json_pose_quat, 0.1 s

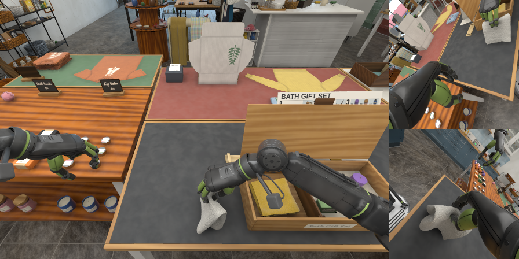R 357 -54 123, 1 13 -99, -4 99 13, 4, tips 15 45 120, 23 64 125, 7 64 124, -10 43 56, -22 42 51. L 385 304 227, 0 -1 -100, -71 70 -1, 41, tips 15 -19 124, 24 -75 126, 7 -74 125, -10 -40 66, -21 -39 60. Base. Head 0 43. Camera 105 1 637, 73 0 -68, 0 -100 0
{"right": {"position": [0.357, -0.054, 0.123], "rotation": [0.004, -0.018, 0.998, 0.066], "gripper": 0.004, "thumb": [0.015, 0.045, 0.120], "index": [0.023, 0.064, 0.125], "middle": [0.007, 0.064, 0.124], "ring": [-0.010, 0.043, 0.056], "little": [-0.022, 0.042, 0.051]}, "left": {"position": [0.385, 0.304, 0.227], "rotation": [0.001, -0.387, 0.922, -0.004], "gripper": 0.041, "thumb": [0.015, -0.019, 0.124], "index": [0.024, -0.075, 0.126], "middle": [0.007, -0.074, 0.125], "ring": [-0.010, -0.040, 0.066], "little": [-0.021, -0.039, 0.060]}, "base": [0.000, 0.000, 0.000], "head": [0.000, 0.750]}

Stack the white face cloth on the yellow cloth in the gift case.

{"right": {"position": [0.366, -0.056, 0.162], "rotation": [0.004, -0.009, 0.998, 0.065], "gripper": 0.000, "thumb": [0.019, 0.067, 0.108], "index": [0.021, 0.048, 0.119], "middle": [0.005, 0.050, 0.117], "little": [-0.021, 0.042, 0.051]}, "left": {"gripper": 0.040, "middle": [0.007, -0.075, 0.125], "ring": [-0.010, -0.040, 0.065]}}
